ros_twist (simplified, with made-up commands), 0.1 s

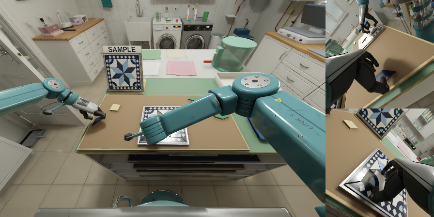R 412 42 43, 0 2 -100, 100 -1 0, 27, tips 17 18 107, 16 76 108, 6 44 63. L 490 352 33, 0 0 -100, 0 100 0, 24, tips 17 -20 107, 17 -74 108, 7 -44 74. Base. Head 0 49. Camera 146 0 510, 66 0 -75, 0 -100 0

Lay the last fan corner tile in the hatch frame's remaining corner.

right_twist: {linear: {x: -0.006, y: 0.037, z: -0.012}, angular: {x: 0.00, y: 0.00, z: 0.00}}
right_gripper: {position: 0.012}
right_thumb: {thumb_x: 0.000, thumb_y: 0.000, thumb_z: 0.000}
right_index: {index_x: 0.000, index_y: 0.000, index_z: 0.000}
right_middle: {middle_x: 0.000, middle_y: 0.000, middle_z: 0.000}
left_twist: {linear: {x: 0.000, y: 0.000, z: 0.000}, angular: {x: 0.00, y: 0.00, z: 0.00}}
left_gripper: {position: 0.024}
left_thumb: {thumb_x: 0.000, thumb_y: 0.000, thumb_z: 0.000}
left_index: {index_x: 0.000, index_y: 0.000, index_z: 0.000}
left_middle: {middle_x: 0.000, middle_y: 0.000, middle_z: 0.000}
cmd_vel: {linear: {x: 0.000, y: 0.000}, angular: {z: 0.00}}
head: {pan: 0.00, tilt: 0.00}
